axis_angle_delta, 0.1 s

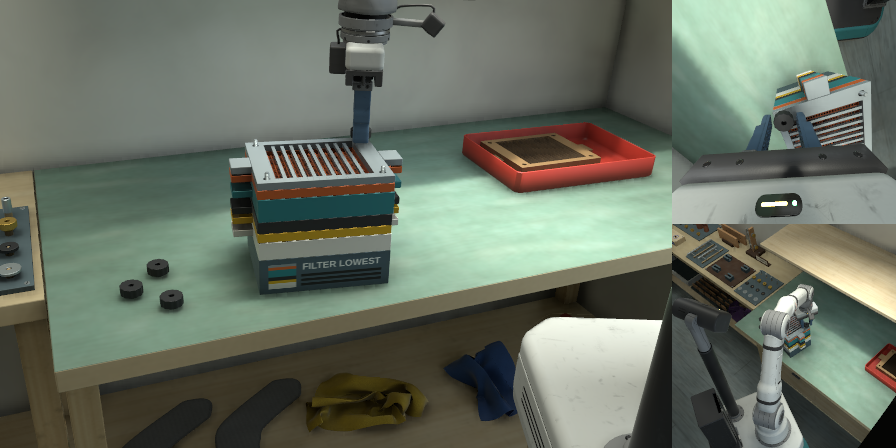R 414 396 973, -2 0 -100, -100 1 2, 35. Camera -539 426 1302, 90 0 -45, 1 -100 3

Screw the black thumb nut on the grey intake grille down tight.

position: 0.0 0.0 0.0; rotation: 0.00 -0.02 1.00 29.5
